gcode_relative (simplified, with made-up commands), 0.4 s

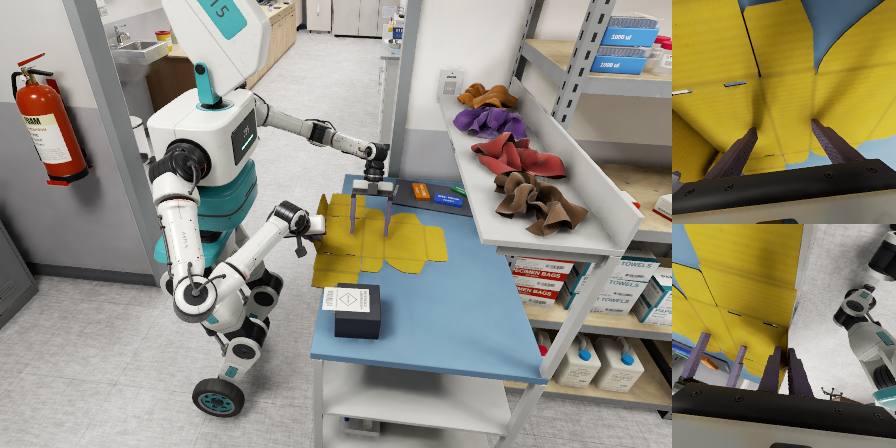R 353 -55 863, 15 64 -75, -98 -1 -21, 13. L 517 37 839, 1 -50 -86, 100 1 0, 99. Base. Camera 521 -1021 1621, -9 81 -58, 99 12 2

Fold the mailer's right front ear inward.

T1 G91 G1 X0.4 Y0.0 Z-0.1 A0.1 B-0.3 C0.0 S6.5
T2 G91 G1 X0.0 Y0.0 Z0.0 A0.0 B0.0 C0.0 S99.6
